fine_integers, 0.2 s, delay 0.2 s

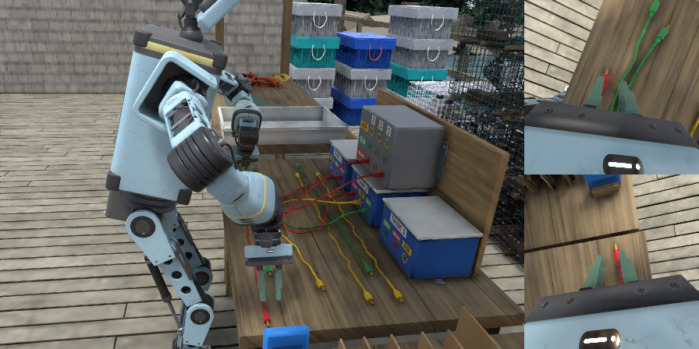R 231 -513 67, 0 -50 -86, -100 -4 2, 27. L 234 299 67, -9 49 -87, 98 19 0, 27. Base. Camera 72 -1358 738, 14 91 -38, 99 -14 3
23122,-51268,6663,19648,-18777,5101,2699,23426,29914,6726,-17230,-20820,-4638,2686,0,0,0

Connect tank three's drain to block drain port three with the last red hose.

22288,-51725,5079,19666,-18766,5107,2699,22400,29977,4879,-17294,-20795,-4634,2686,-16,-2,0
